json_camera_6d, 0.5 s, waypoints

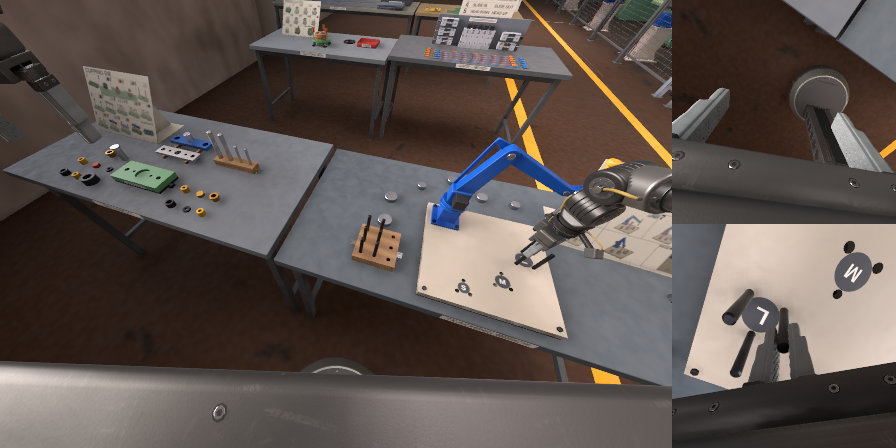R 599 86 687, 0 61 79, -92 31 -24, 11. L -423 -135 330, 0 61 79, 100 2 -2, 110. Base. Head 2 52. Camera 671, 0 -61 -79
{"right": {"position": [0.599, 0.086, 0.687], "rotation": [0.394, 0.729, -0.560, -0.919, 0.313, -0.239], "gripper": 0.011}, "left": {"position": [-0.423, -0.135, 0.330], "rotation": [0.031, -0.793, 0.608, 1.000, 0.025, -0.019], "gripper": 0.110}, "base": [0.000, 0.000, 0.000], "head": [0.031, 0.916]}

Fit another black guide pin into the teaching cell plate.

{"right": {"position": [0.599, 0.090, 0.692], "rotation": [0.394, 0.729, -0.559, -0.919, 0.314, -0.238], "gripper": 0.028}, "left": {"position": [-0.423, -0.135, 0.330], "rotation": [0.031, -0.793, 0.608, 1.000, 0.025, -0.019], "gripper": 0.110}, "base": [0.000, 0.000, 0.000], "head": [0.031, 0.916]}
